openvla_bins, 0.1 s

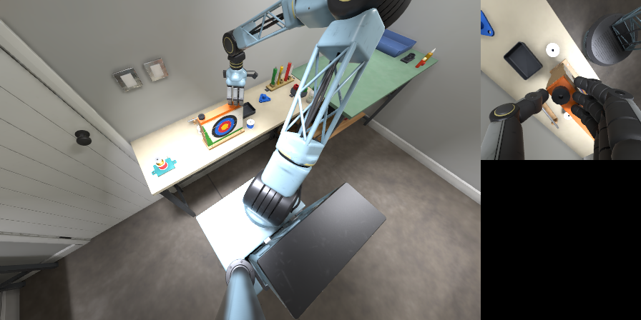R -18 -344 891, 0 49 87, -13 86 -49, 44, tips 0 -35 176, 30 32 178, 0 32 178, -30 32 178. Base. Camera 865, 0 -50 -87

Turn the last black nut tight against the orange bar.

128 128 128 128 115 109 59 128 130 128 128 126 128 128 126 128 128 126 128 128 128 128
